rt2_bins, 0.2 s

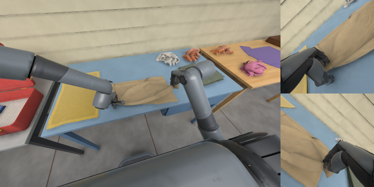R 481 -328 957, 6 0 -100, 100 0 6, 0, tips 15 38 124, 24 50 125, 6 51 125, -13 48 121. L 505 64 839, 1 0 -100, -99 10 -1, 43, tips 17 -17 123, 26 -76 125, 6 -77 124, -15 -77 121. Base. Head -14 52. Camera 123 -19 1390, 60 -15 -78, -25 -97 0

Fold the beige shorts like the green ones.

0 128 128 128 128 128 128 255 128 128 128 128 128 128 128 128 128 128 128 128 128 128 128 128 128 128 161 128 124 128 128 133 128 128 131 128 128 132 128 128 128 128 128 128
